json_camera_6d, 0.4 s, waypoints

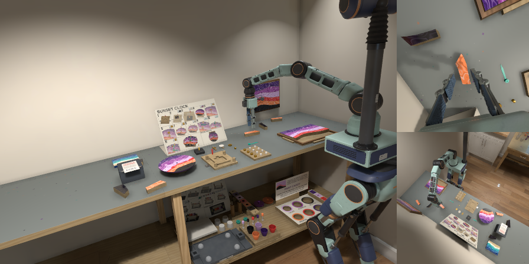R 357 -54 1775, 11 94 32, 25 29 -92, 47. Base. Camera 648, -11 -94 -33
{"arm": {"position": [0.357, -0.054, 1.775], "rotation": [0.962, -0.184, 0.203, 0.251, 0.290, -0.924], "gripper": 0.047}, "base": [0.000, 0.000, 0.000]}

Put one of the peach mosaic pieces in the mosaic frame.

{"arm": {"position": [0.364, -0.016, 1.786], "rotation": [0.964, -0.177, 0.199, 0.244, 0.290, -0.925], "gripper": 0.047}, "base": [0.000, 0.000, 0.000]}
